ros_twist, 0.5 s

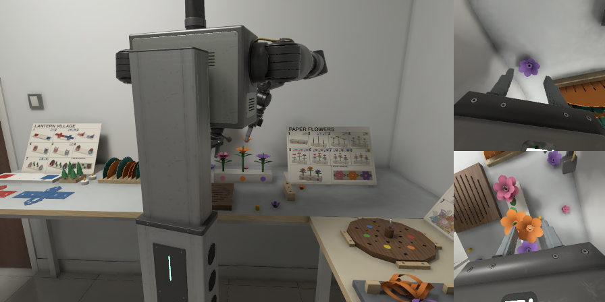R 533 -40 218, -5 33 -94, 99 15 0, 49. L 626 189 73, 5 20 -98, -96 27 0, 62. Base. Camera -741 -369 474, 92 32 -24, 32 -95 -1

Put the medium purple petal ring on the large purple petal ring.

right_twist: {linear: {x: -0.047, y: 0.012, z: 0.016}, angular: {x: 0.00, y: -0.01, z: 0.18}}
right_gripper: {position: 0.047}
left_twist: {linear: {x: 0.000, y: 0.000, z: 0.000}, angular: {x: 0.00, y: 0.00, z: 0.00}}
left_gripper: {position: 0.062}
cmd_vel: {linear: {x: 0.000, y: 0.000}, angular: {z: 0.000}}
